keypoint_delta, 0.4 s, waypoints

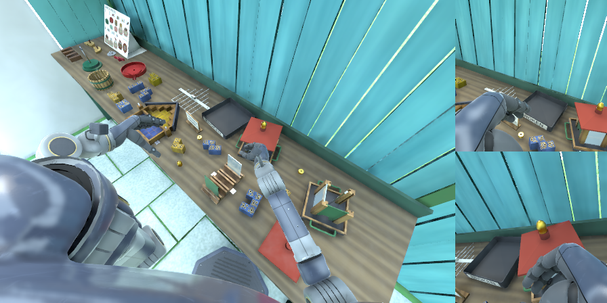R 72 616 426, -63 57 54, 67 3 75, 18, tips 15 30 124, 21 63 126, 4 63 125, -12 64 122, -28 66 109. L -215 443 357, 67 73 14, 5 14 -99, 96, tips 15 12 123, 21 -106 124, 4 -106 125, -13 -107 122, -28 -104 102. Base. Head 19 56. Camera 1650, 0 83 56, 100 0 0

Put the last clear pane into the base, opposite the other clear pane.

R457551509505499506500499498t500500500i500500500l500500500 L500500500499500500499500500
